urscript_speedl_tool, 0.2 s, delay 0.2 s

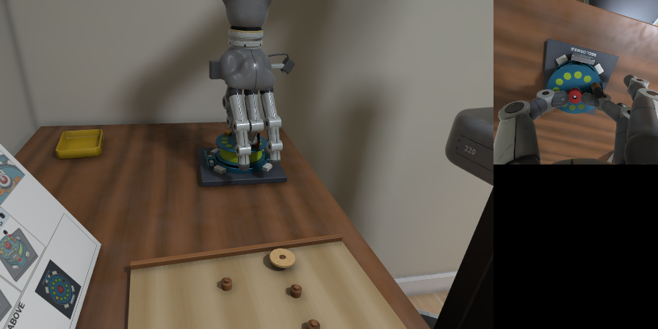R 2 275 653, 0 100 1, 36 1 -93, 19, tips 0 -23 157, 30 94 176, 0 19 159, -30 94 176. Base. Camera 1143, 2 46 89, 100 -5 0

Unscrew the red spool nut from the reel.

speedl(in_tool([-0.007, 0.001, 0.001, -0.03, -0.02, 1.05]), a=5)
rq_move(213)
set_thumb([0.000, -0.014, 0.000])
set_index([0.000, 0.000, 0.000])
set_middle([0.000, 0.013, 0.002])
set_ring([0.000, 0.000, 0.000])
set_base([0.000, 0.000, 0.00])
